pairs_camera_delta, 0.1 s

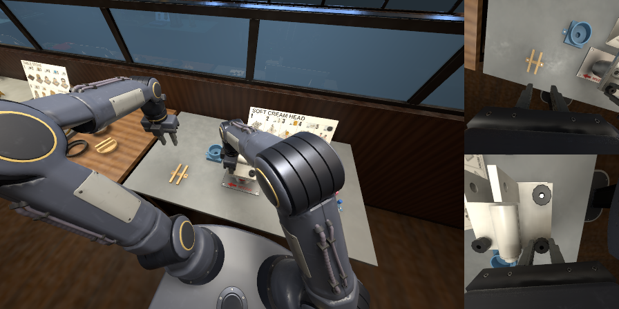R 0 59 677, 0 61 79, -19 78 -60, 28. L -251 -50 619, 0 61 79, 100 5 -3, 36. Base. Camera 743, 0 -61 -79

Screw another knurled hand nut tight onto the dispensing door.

R: position x=+0 y=+0 z=+0 rotation rx=-0.1 ry=+18.0 rz=+23.3 grip=-13 | L: position x=+0 y=+0 z=+0 | base forward=+0 left=+0 turn_left=+0.0
